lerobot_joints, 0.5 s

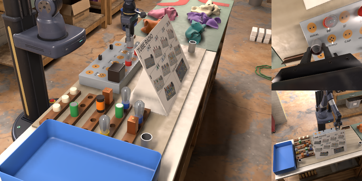R joints -21 33 98 -1 46 15, 453 146 123, 5 1 -100, 10 -99 0, 38. Torso joints 513. Base. Camera 1097 -1101 750, -36 74 -57, 89 46 4
{"j1.pos": -20.6, "j2.pos": 33.1, "j3.pos": 97.9, "j4.pos": -0.6, "j5.pos": 46.2, "j6.pos": 15.0, "grip.pos": 34, "t1.pos": 512.7, "forward.pos": 0.0, "left.pos": 0.0, "turn_left.pos": 0.0}

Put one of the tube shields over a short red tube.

{"j1.pos": -20.7, "j2.pos": 34.0, "j3.pos": 98.2, "j4.pos": -0.7, "j5.pos": 45.1, "j6.pos": 15.3, "grip.pos": 48, "t1.pos": 512.7, "forward.pos": 0.0, "left.pos": 0.0, "turn_left.pos": 0.0}
